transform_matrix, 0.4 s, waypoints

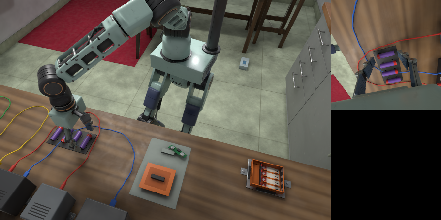R 581 -104 899, 0 1 -100, 98 21 0, 81. Base. Camera 807 365 1582, -55 -30 -78, -48 88 1
matrix: -0.210 0.978 0.003 0.581 0.978 0.210 0.006 -0.104 0.005 0.004 -1.000 0.899; gripper: 0.081
base: 0.000 0.000 0.000

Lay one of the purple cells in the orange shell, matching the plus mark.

matrix: -0.213 0.977 0.005 0.580 0.977 0.213 0.004 -0.103 0.003 0.006 -1.000 0.885
